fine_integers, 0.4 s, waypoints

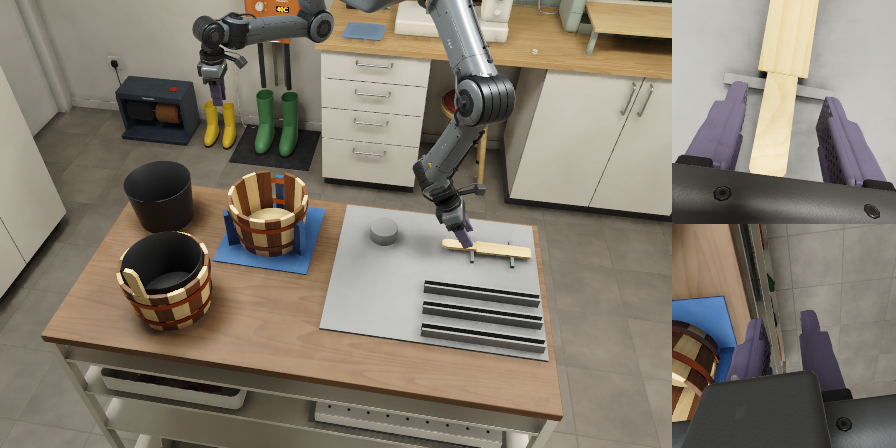R 320 -260 280, 0 0 -100, -72 -70 0, 25. L 9 477 68, -32 39 -86, 76 64 1, 52. Base. Camera 996 1061 1155, -47 -55 -69, -76 65 1
32005,-25990,27978,28921,-12229,3,2545,866,47671,6765,-11127,-24003,-3106,5212,0,0,0

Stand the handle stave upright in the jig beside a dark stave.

31991,-26051,27985,29028,-12104,37,2545,866,47671,3765,-11128,-24007,-3105,5212,-1,22,1
